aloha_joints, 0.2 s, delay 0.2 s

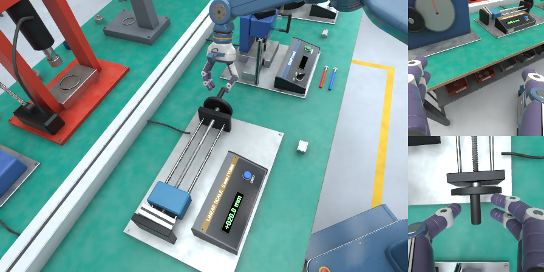R joints 141 73 53 -29 -70 -2, 448 -674 147, 23 29 -93, 71 -70 -4, 41, tips 0 -30 145, 12 29 147, -12 28 147. L joints 121 42 69 46 -74 -45, 622 329 223, 30 -87 -40, -95 -30 -8, 126, tips 0 75 145, 12 -74 147, -12 -74 147. Torso joints 766. Camera 663 -58 772, -13 -57 -81, -94 34 -9
[2.115, 0.725, 1.211, 0.802, -1.288, -0.787, 1.00, 0.000, 0.075, 0.145, 0.012, -0.074, 0.147, -0.012, -0.074, 0.147, 2.459, 1.280, 0.918, -0.505, -1.214, -0.039, 0.33, 0.000, -0.030, 0.145, 0.012, 0.029, 0.147, -0.012, 0.028, 0.147, 0.766]

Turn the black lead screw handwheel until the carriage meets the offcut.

[2.117, 0.727, 1.214, 0.801, -1.286, -0.788, 1.00, 0.000, 0.075, 0.145, 0.012, -0.074, 0.147, -0.012, -0.074, 0.147, 2.191, 1.230, 0.846, -0.252, -1.140, -0.197, 0.33, 0.000, -0.030, 0.145, 0.012, 0.029, 0.147, -0.012, 0.029, 0.147, 0.766]
